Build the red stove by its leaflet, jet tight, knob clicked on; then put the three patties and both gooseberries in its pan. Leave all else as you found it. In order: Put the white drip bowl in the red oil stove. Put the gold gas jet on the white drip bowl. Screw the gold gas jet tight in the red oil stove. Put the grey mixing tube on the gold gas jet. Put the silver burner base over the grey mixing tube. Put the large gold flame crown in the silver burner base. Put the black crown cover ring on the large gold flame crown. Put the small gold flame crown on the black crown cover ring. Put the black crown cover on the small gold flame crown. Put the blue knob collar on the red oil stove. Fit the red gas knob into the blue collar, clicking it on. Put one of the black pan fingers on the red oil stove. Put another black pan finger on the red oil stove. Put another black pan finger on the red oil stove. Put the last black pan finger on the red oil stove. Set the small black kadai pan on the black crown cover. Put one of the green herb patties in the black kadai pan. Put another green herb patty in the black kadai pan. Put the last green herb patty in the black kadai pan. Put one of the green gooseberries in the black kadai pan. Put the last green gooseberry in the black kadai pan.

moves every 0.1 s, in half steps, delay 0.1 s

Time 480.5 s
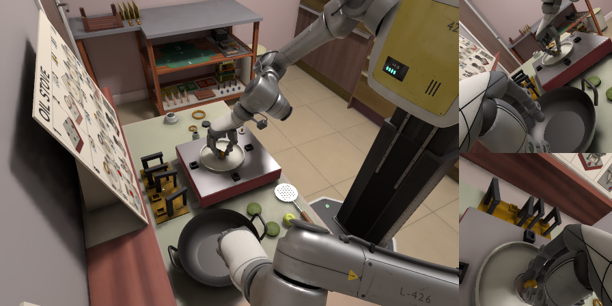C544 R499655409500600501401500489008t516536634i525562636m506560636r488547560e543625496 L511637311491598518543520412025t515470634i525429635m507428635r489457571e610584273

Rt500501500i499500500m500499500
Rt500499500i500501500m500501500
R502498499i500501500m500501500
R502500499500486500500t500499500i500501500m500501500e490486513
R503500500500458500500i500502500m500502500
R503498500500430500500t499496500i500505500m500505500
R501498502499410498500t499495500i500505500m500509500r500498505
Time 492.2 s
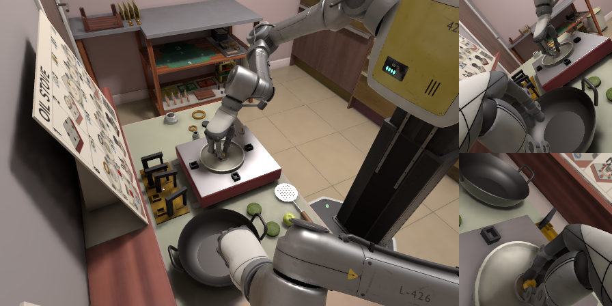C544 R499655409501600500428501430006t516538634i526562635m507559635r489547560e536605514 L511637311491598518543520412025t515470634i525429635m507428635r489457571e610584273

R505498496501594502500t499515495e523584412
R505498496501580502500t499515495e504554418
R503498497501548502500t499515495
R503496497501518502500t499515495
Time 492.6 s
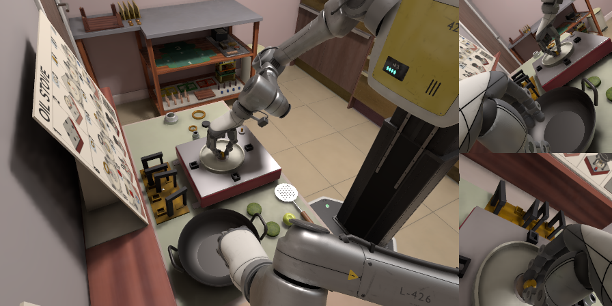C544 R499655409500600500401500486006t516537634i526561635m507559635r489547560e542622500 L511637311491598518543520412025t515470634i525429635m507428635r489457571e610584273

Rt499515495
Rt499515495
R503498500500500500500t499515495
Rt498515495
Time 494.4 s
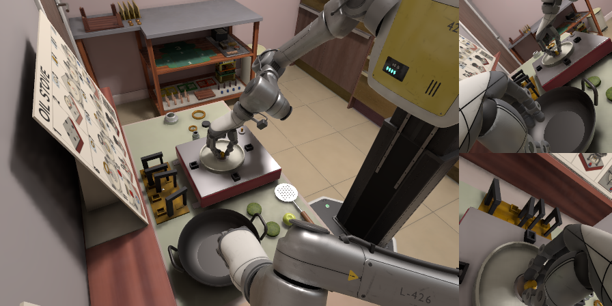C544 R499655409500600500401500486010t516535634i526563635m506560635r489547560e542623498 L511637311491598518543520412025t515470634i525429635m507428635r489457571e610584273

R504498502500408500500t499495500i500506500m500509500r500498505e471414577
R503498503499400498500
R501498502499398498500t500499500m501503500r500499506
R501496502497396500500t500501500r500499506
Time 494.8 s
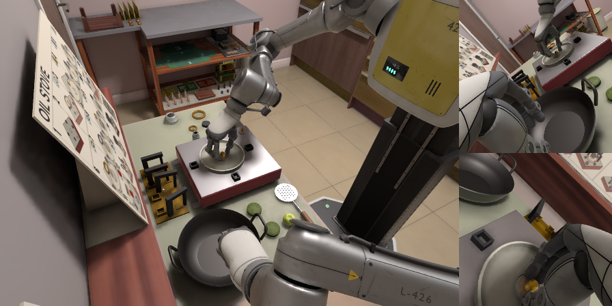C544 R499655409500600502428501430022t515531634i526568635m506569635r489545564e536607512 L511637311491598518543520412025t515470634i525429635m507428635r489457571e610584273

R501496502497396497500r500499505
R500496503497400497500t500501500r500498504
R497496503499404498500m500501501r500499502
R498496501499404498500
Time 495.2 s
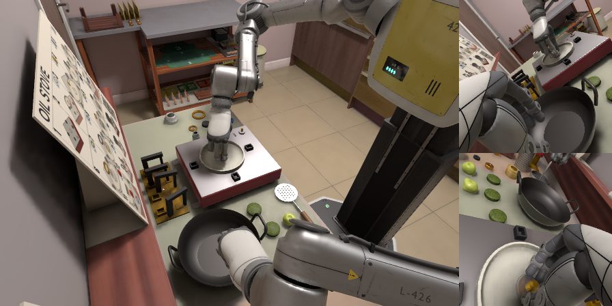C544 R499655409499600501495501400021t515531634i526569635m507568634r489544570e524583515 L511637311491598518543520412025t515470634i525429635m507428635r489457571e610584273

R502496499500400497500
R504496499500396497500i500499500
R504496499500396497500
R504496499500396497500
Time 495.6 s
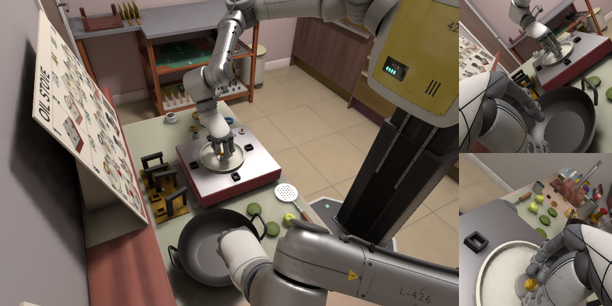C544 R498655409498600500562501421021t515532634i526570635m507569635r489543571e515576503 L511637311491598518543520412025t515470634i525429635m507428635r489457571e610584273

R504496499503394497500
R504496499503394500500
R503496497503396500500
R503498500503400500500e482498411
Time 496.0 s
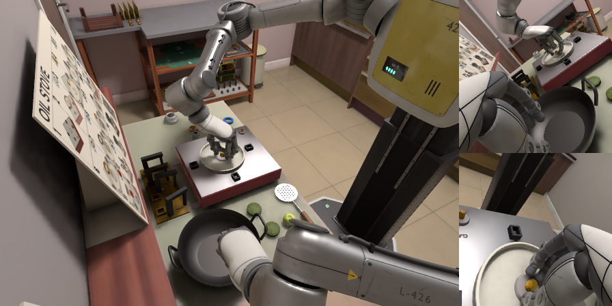C544 R499655409499600498599501485021t515532634i526569635m507569635r489543571e508579485 L511637311491598518543520412025t515470634i525429635m507428635r489457571e610584273

R503498500503410500500
R503498500503432500500
R503498500503464500500
R501498502503488500500
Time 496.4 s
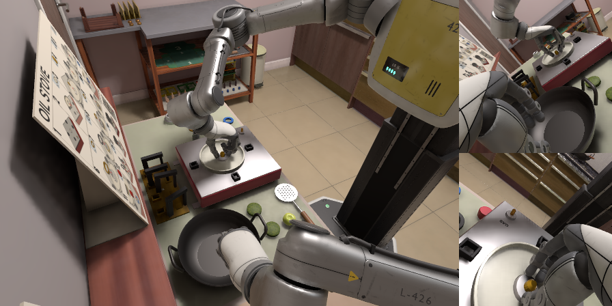C544 R499655409500600499589500546021t515532634i526569635m507569635r489543571e506578472 L511637311491598518543520412025t515470634i525429635m507428635r489457571e610584273

hold
hold
Rt500502500i500498500m500497500
Rt501504500i500496500m500495500
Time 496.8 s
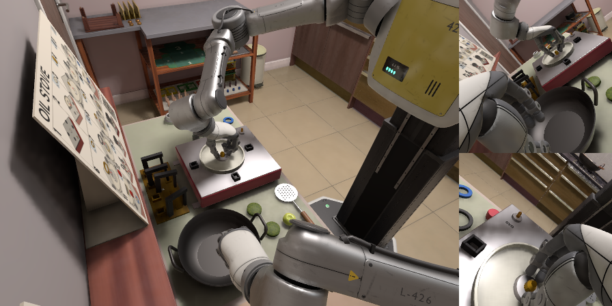C544 R499655409500600500586500551021t515532634i526569635m507569635r489543571e506578470 L511637311491598518543520412025t515470634i525429635m507428635r489457571e610584273

Rt501504500i500496500m500495500
Rt501504500i500496500m500495500
Rt501504500i500495500m500495500
Rt500499500m500495500
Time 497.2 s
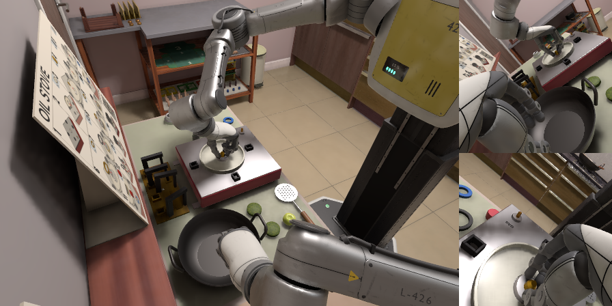C544 R499655409500600500586500551012t516536634i526564635m507563636r489543571e506578470 L511637311491598518543520412025t515470634i525429635m507428635r489457571e610584273

Ri500495500m500499500
R501498502498504501500t500502500i499500500m500498499
R501498502498530501500t501508498i499497499m500496498r500500499
R501498502500560500500t501513497i498495498m499494497r500500497
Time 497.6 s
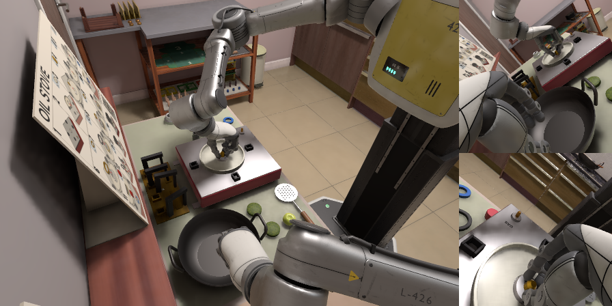C544 R499655409500600499588500548010t516535635i526562636m507561636r489543571e506578470 L511637311491598518543520412025t515470634i525429635m507428635r489457571e610584273

R501500502500584500500t501510497i499495498
R501498502500596500500t501511497i499495498r500500497e512500563
R503498503497602500500t501512496i499493497m500495498r500500497
R503498503497604500500t501514496r500500497
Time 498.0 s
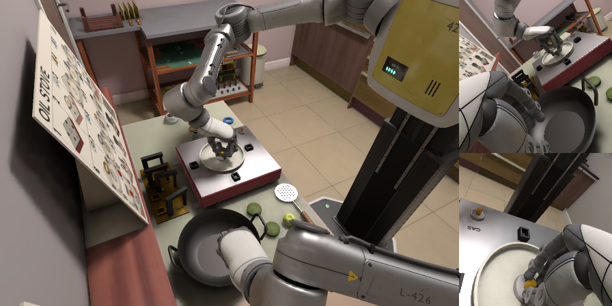C544 R499655409499600501599501488007t516537634i526562635m506560635r489543568e507579481 L511637311491598519543520412025t515470634i525429635m507428635r489457571e610584273

R503498503497604500500t501515495m500494498r500500497e527494587
R503498503500604500500t501515495i498493498r500501497
R504498502500604500500t501515495m500494497r500501497
R503500503498604501500t500514495i498492497r500501497
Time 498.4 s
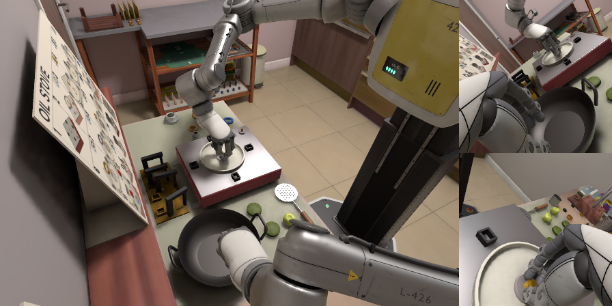C544 R499655409499600502564502423006t517538634i526562635m506559635r489544564e513577499 L511637311491598519543520412025t515470634i525429635m507428635r489457571e610584273

R504500502497602503500t500514495r500501498e541514567
R506498500496598501500t500514495e556560560
R506498500496600501500t500514495r500502499e567598545
R504498499498602501500t500514495
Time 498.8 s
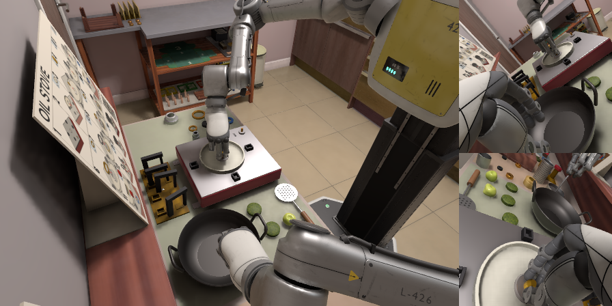C544 R499655409500600501496501400006t516538634i526561635m507560635r489545561e523581513 L511637311491598519543520412025t515470634i525429635m507428635r489457571e610584273

R504498499498604501500t500514495
R506498498500604503500t500514495
R504498499500606503500t500515495
R503498497500604503500t500514495
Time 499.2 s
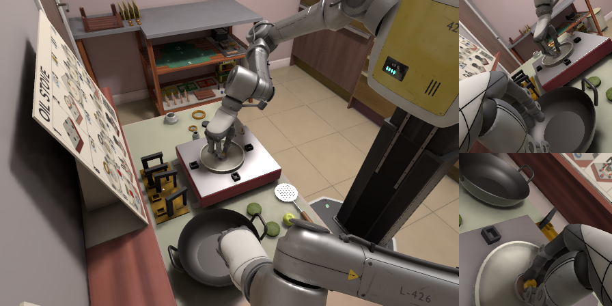C544 R499655409501600501428501430006t516538634i526561635m507560635r489547560e536604515 L511637311491598518543520412025t515470634i525429635m507428635r489457571e610584273

R503496497501594502500t500514495
R503496497501580502500t500515495
R503496497501550502500t499515495
Rt499515496m500495498
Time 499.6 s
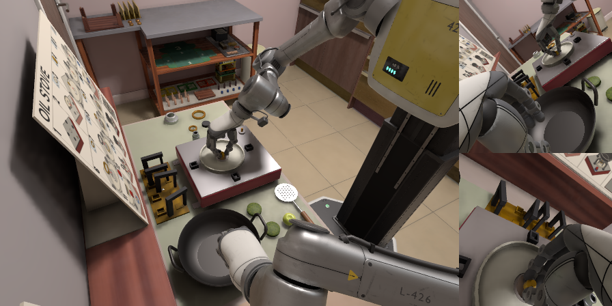C544 R499655409501600500401501486006t516538634i526561635m507559635r489547560e543623499 L511637311491598518543520412025t515470634i525429635m507428635r489457571e610584273

Rt499515495
R502496499501500502500t499515495
Rt499515495
Rt499512496i499494498m500495498
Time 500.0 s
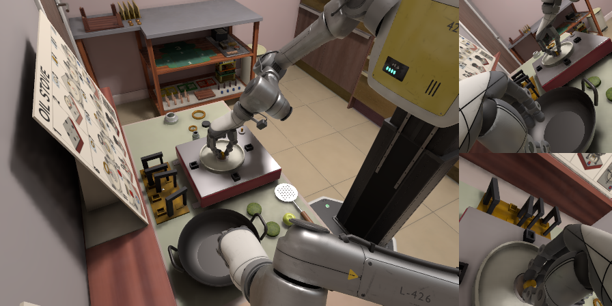C544 R499655409500600500401500490006t516538634i526561635m507560635r489547560e543625496 L511637311491598518543520412025t515470634i525429635m507428635r489457571e610584273

Rt500505498i500498499m500498499
Rt500499500i500501500m500501500
hold
R503498497500496500500i500501500m500501500
R504498499500472500500t500500499i500501500m500501500
R503498500500442500500t500498500i500503500m500503500
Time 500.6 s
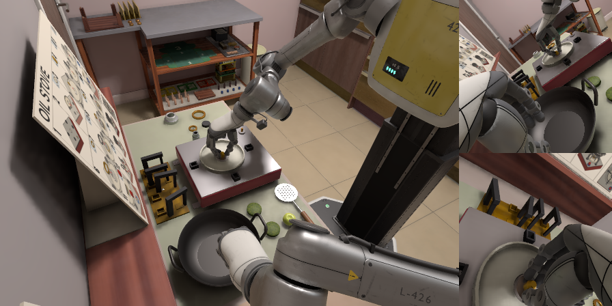C544 R499655409500600500401500489010t516535634i526562635m507561635r489547560e543625496 L511637311491598518543520412025t515470634i525429635m507428635r489457571e610584273

R503498500500418500500t499495499i500506500m500508499r500499503e474426577
R501498502499404498500t499496500m500509499r500498506
R501498502499398498500t500498500m500506500r500497507
R501496502497396500500t500501501m500501501r500498507
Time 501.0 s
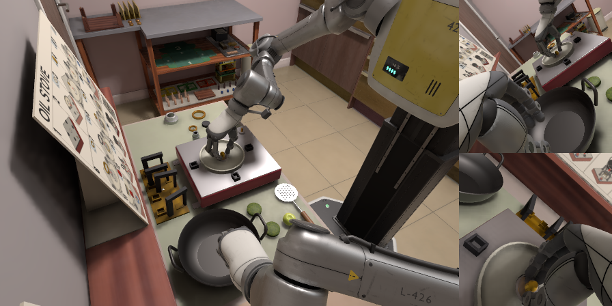C544 R499655409500600502421501439020t515531634i526568635m507568635r489546563e538611510 L511637311491598518543520412025t515470634i525429635m507428635r489457571e610584273

R501496502497396500500
R500496503497398497500t500501500r500500503
R498498504500400497500
R497498503499402498500
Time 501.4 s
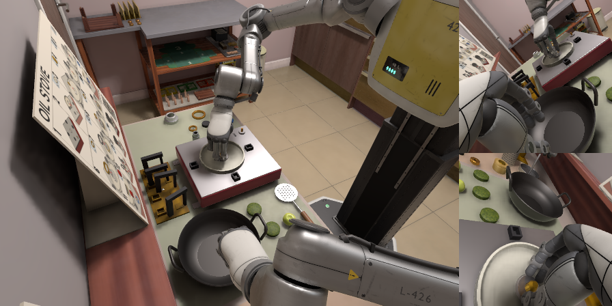C544 R499655409499600501493501400020t516532634i526569635m507569635r489544571e523582514 L511637311491598518543520412025t515470634i525429635m507428635r489457571e610584273

R500496500499400498500e451468436
R504496499500396497500i499499500
R504496499500394497500m500502501
R504496499500394497500
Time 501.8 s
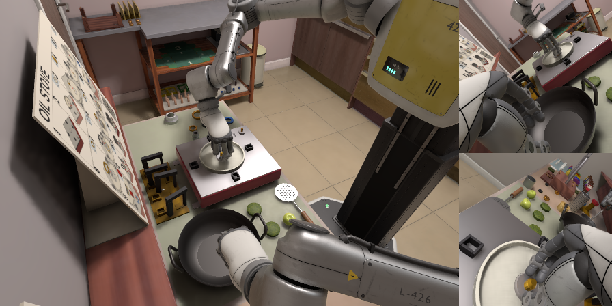C544 R498655409498600500554501416020t516532634i526570635m507568635r489544571e516577505 L511637311491598518543520412025t515470634i525429635m507428635r489457571e610584273

R504496499502396499500m500501500
R504496499503396500500
R504496499503394500500e471498398
R503498500504396499500
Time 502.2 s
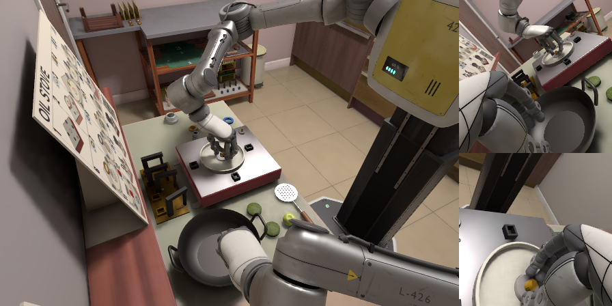C544 R499655409499600498597500476020t516532634i525569635m507570635r489544571e510580487 L511637311491598518543520412025t515470634i525429635m507428635r489457571e610584273

R502498499504404499500
R503498500503418500500
R503496500501446502500
hold
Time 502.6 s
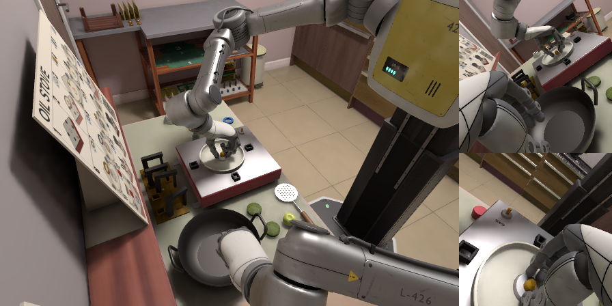C544 R499655409501600498591500543020t516532634i525569635m507570635r489544571e506580472 L511637311491598518543520412025t515470634i525429635m507428635r489457571e610584273

hold
hold
hold
R501498502m500499500
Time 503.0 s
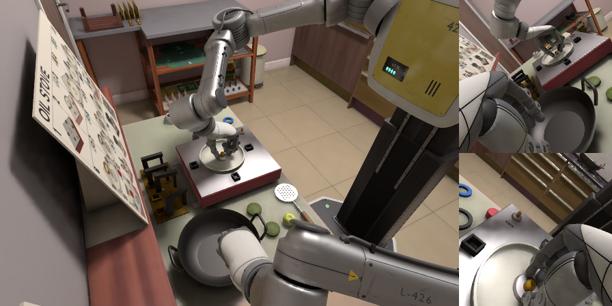C544 R499655409500600499586500551020t516532634i525569635m507570635r489544571e506580471 L511637311491598518543520412025t515470634i525429635m507428635r489457571e610584273

Rt501504500i500496500m500495500
hold
Rt501504500i500496500m500495500
Rt501504500i500495500m500495500
Rt500499500m500495500
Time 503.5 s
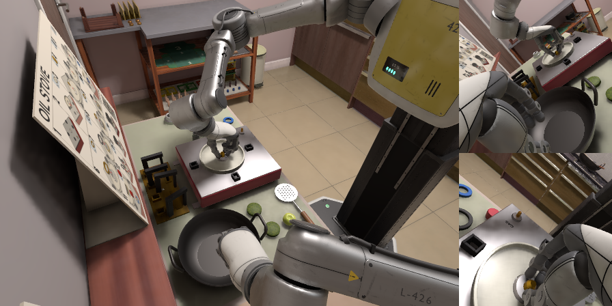C544 R499655409500600499586500551013t516536634i525565635m507565635r489544571e506580471 L511637311491598518543520412025t515470634i525429635m507428635r489457571e610584273

Ri500495500m500495500
R501498502500504500500t500505499i500498499m500498499
R501500502500528500500t501514497i499495498m499495497r500500498
R500500500500556500500t502521493i498492496m499492495r500500497
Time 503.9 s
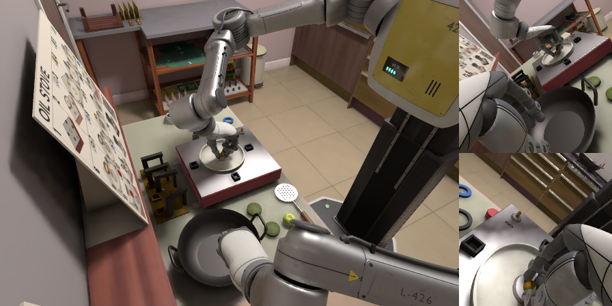C544 R499655409500600499587500550010t516535634i526562636m507561636r489544571e506580471 L511637311491598518543520412025t515470634i525429635m507428635r489457571e610584273

R501498502500578500500t502521492i498490496m499491495r500500497e506500544
R503498503500590500500t502520492i498488495m500491496r500500497
R503498503500596500500t501520493m500492497r500500497
R504498505498596501500t501520493i497488496r500500497
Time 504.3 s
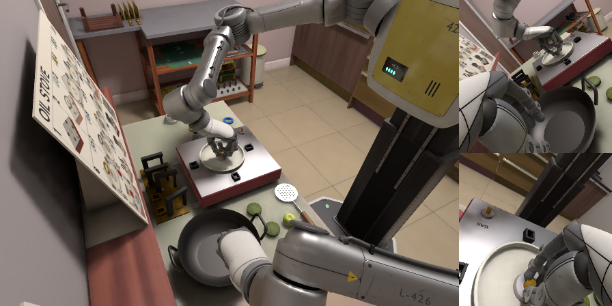C544 R499655408500600500600500501005t517539634i526562635m506559634r489544567e507580480 L511637311491598519543520412025t515470634i525429635m507428635r489457571e610584273

R504498505498596501500t501520492i497489496r500500497e525496581
R503498503497598500500t501521492r500501497
R504498502499598498500t501521492r500501497
R504498502500598500500t501521492
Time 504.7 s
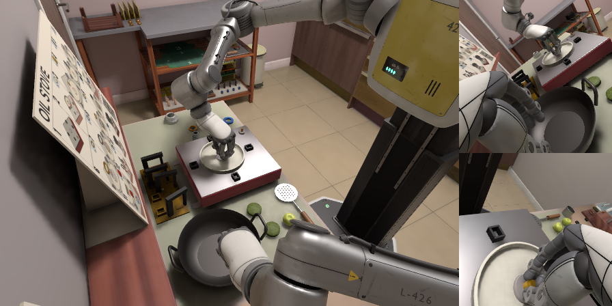C544 R499655409499600501577501436005t516538634i526561635m507559635r489544563e513579497 L511637311491598519543520412025t515470634i525429635m507428635r489457571e610584273

R503500503498598501500t501521492r500501498
R503500500498596501500t501520493m500490495
R504498499498586501500t501520493r499501499
R503498500496572501500t501520493i497491497r499501499
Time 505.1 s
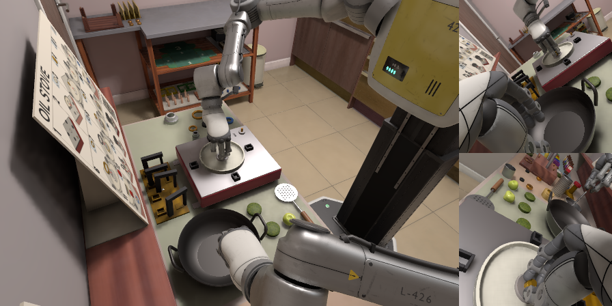C544 R499655409500600502517502402005t517539634i526560635m507561636r489545561e520578511 L511637311491598518543520412025t515470634i525429635m507428635r489457571e610584273

R502498499496542501500t501521492i497493497m499488494
R502498499498516501500t501521492r500501500
Rt501521492i498493497
Rt501521492
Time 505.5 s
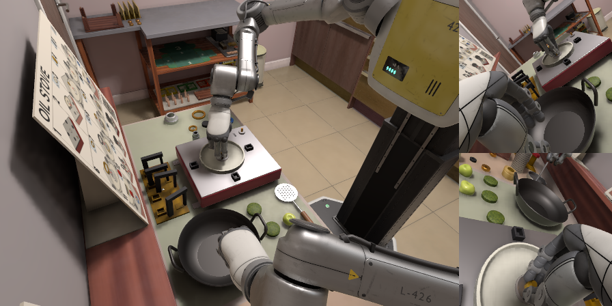C544 R499655409500600500483500401006t516538634i525559635m508562636r488546560e526584516 L511637311491598518543520412025t515470634i525429635m507428635r489457571e610584273

Rt502525490i498491496m498486493
Rt502528488i498489496m498485492
R500498500501504502500t502529488m498484492
R500498500501530502500t502529488
R502498499500560500500t502528488
